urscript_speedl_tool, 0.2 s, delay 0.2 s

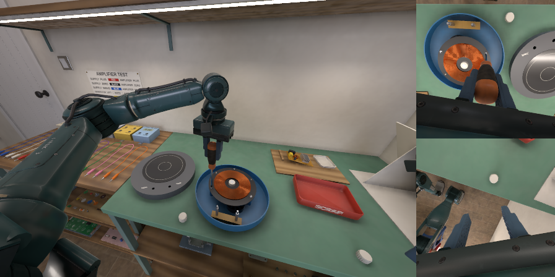R 410 311 116, 1 100 -1, 95 0 32, 56. L 15 275 361, 0 100 0, -90 -1 44, 29. Base. Camera 486, 0 51 86, 100 0 0

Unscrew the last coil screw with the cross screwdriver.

speedl(in_tool([0.000, 0.000, 0.000, 0.00, 0.00, 0.00]), a=5) # right
rq_move(125) # right
speedl(in_tool([0.000, 0.006, 0.002, 0.01, -0.01, -2.17]), a=5) # left
rq_move(255) # left
set_base([0.000, 0.000, 0.00])
